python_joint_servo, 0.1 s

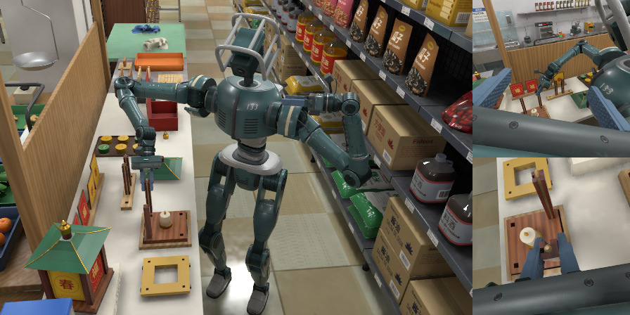R joints 102 67 -114 124 -117 40 36, 478 -201 177, 55 36 -75, 55 -84 0, 20. L joints 34 61 38 128 -39 76 -21, 236 233 548, 24 -97 -7, -93 -20 -32, 110. Torso joints 457. Base. Camera 1482 619 1154, -76 -35 -55, -43 90 4
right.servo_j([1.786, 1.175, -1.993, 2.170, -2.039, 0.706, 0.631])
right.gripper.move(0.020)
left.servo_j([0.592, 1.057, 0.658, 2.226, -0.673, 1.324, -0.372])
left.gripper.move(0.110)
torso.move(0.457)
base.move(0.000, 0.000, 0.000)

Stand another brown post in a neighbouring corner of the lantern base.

right.servo_j([1.773, 1.172, -1.993, 2.170, -2.058, 0.700, 0.643])
right.gripper.move(0.009)
